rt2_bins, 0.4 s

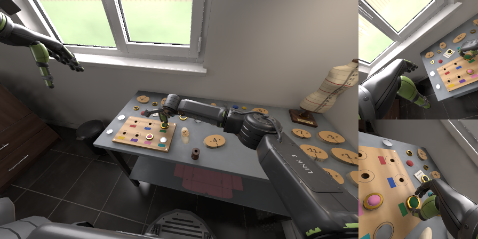R 549 153 48, -1 1 -100, 86 51 0, 37, tips 15 21 125, 23 73 125, 6 73 125, -10 40 66, -21 39 60. L 425 419 360, 0 0 -100, -100 0 0, 96, tips 15 12 123, 21 -106 124, 4 -106 125, -13 -107 122, -28 -104 102. Base. Head 7 45. Camera 104 14 529, 70 9 -70, 13 -99 0

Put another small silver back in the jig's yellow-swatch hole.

0 127 128 169 128 128 128 169 128 130 127 128 125 128 128 126 127 128 128 128 128 128 128 128 128 128 128 128 128 0 128 128 128 128 128 128 128 128 128 128 128 128 128 128 128 128 128 128 128 128
